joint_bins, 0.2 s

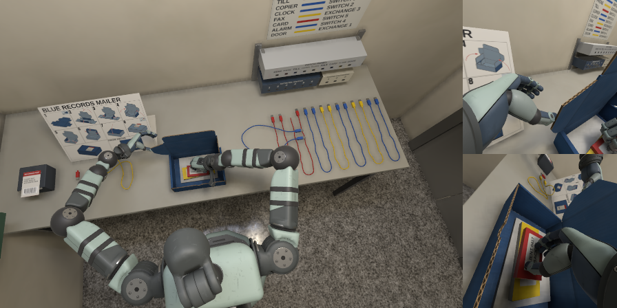R joints 106 21 52 102 20 6 -69, 487 7 902, 1 2 -100, 51 86 2, 31, tips 13 17 105, 18 61 105, 3 61 105, -11 61 102. L joints 107 46 37 78 -20 -26 -14, 612 177 1013, -9 -83 -55, -99 14 -5, 52, tips 13 -7 105, 17 -71 105, 3 -72 106, -10 -72 102. Torso joints 764. Base. Camera 96 -68 2084, 35 -7 -94, -19 -98 0

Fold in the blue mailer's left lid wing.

130 129 129 129 129 127 129 86 128 128 128 128 128 128 128 128 128 128 128 128 139 142 123 157 136 140 116 165 128 128 127 128 128 128 128 128 128 128 128 128 126 128 128 128
